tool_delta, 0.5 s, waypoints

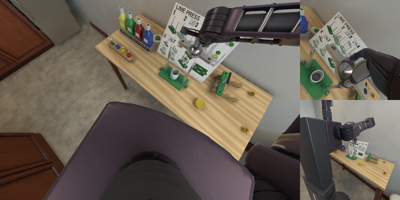R 211 371 370, 1 100 0, 46 0 89, 68, tips 12 -1 105, 20 80 107, 5 78 106, -9 35 47, -18 35 43. Base. Camera 641, 0 95 31, 100 0 0

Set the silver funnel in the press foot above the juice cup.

R546491518500500495485t502530500i499491501m500484498r501499501l501499501 B500500500
